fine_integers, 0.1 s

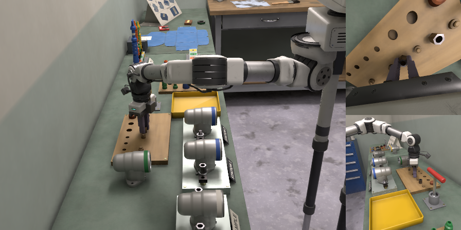R 789 -108 36, 1 -1 -100, -42 -91 1, 18. Base. Camera 600 1145 746, 6 -88 -46, -100 -4 -5
78888,-10843,3550,30608,-6741,126,1805,0,0,0

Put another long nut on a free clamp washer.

78893,-10895,4204,30600,-6746,129,4,-5,-10,0
